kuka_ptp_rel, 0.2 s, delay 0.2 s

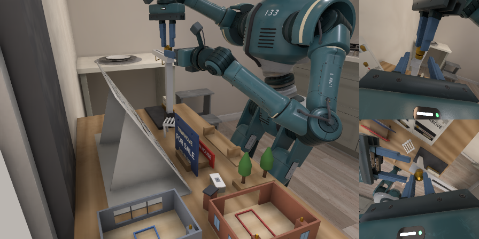R joints 117 20 -96 86 -65 93 23, 453 -43 308, 1 3 -100, 68 -73 -2, 21. L joints 31 31 -31 117 -85 41 -37, 445 -1 282, 26 -97 1, -97 -26 0, 48. Torso joints 437. Base. Camera 722 765 394, -33 -86 -40, -93 36 -1

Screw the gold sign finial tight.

R: GRIP(14.8)
L: PTP_REL {A1 1.46, A2 -2.15, A3 -2.06, A4 -1.31, A5 -2.67, A6 -0.81, A7 1.48}
